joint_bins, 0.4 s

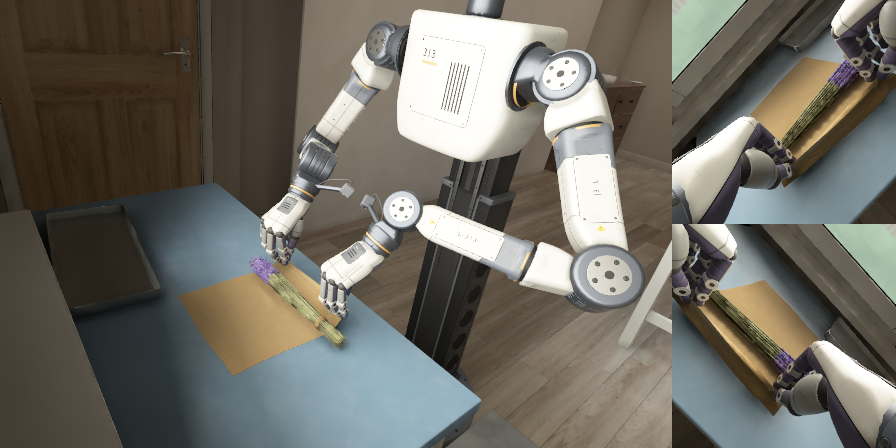R joints 11 30 -46 121 6 -76 41, 428 -91 38, -1 0 -100, 97 24 -1, 0, tips 14 39 125, 20 50 125, 5 50 126, -12 47 121, -27 49 109. L joints 25 39 -62 121 10 -73 56, 428 94 39, 0 -1 -100, -97 24 0, 0, tips 14 -41 125, 23 -50 126, 3 -50 125, -12 -47 122, -27 -49 109. Torso joints 725. Base. Camera 895 590 556, -59 -67 -45, -78 61 11

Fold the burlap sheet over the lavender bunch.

158 117 140 105 181 94 112 2 128 128 128 128 128 128 128 128 128 128 128 128 128 128 128 157 120 137 106 193 108 108 0 128 128 128 128 128 128 128 128 128 128 128 128 128 128 128 129 128 128 128
